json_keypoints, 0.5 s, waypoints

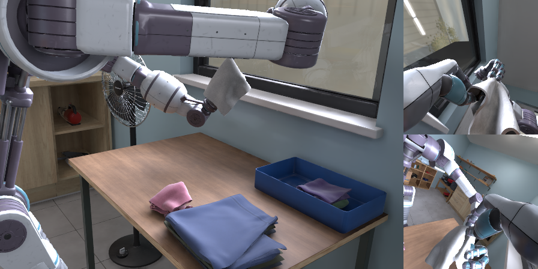R 656 29 475, -25 32 -91, -54 74 41, 0, tips 21 49 155, 31 69 156, 5 65 156. L 702 43 378, -18 -93 32, -70 -11 -71, 0, tips 21 -46 155, 30 -64 155, 6 -62 155. Base. Camera -205 -988 619, 56 77 -31, 81 -59 2
{"right": {"points": [686.1, -10.1, 584.7, 661.9, 21.4, 471.0, 651.1, 36.1, 479.2], "thumb": [21.1, 48.8, 154.6], "index": [30.7, 68.9, 155.8], "middle": [5.2, 64.6, 155.8]}, "left": {"points": [722.9, 155.0, 339.7, 694.6, 42.1, 370.6, 708.6, 44.2, 384.7], "thumb": [20.7, -46.0, 154.8], "index": [30.2, -64.4, 155.4], "middle": [5.7, -62.1, 154.8]}, "base": [0.0, 0.0, 0.000]}

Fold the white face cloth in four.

{"right": {"points": [685.0, -17.1, 581.3, 660.1, 15.3, 468.0, 649.6, 30.2, 476.4], "thumb": [22.0, 60.5, 151.2], "index": [30.0, 60.9, 153.1], "middle": [6.2, 60.1, 153.9]}, "left": {"points": [722.1, 159.0, 345.1, 694.6, 45.1, 372.9, 708.1, 47.2, 387.6], "thumb": [22.7, -63.2, 148.7], "index": [29.2, -52.7, 151.6], "middle": [6.3, -57.8, 153.1]}, "base": [-0.1, -0.1, 0.000]}
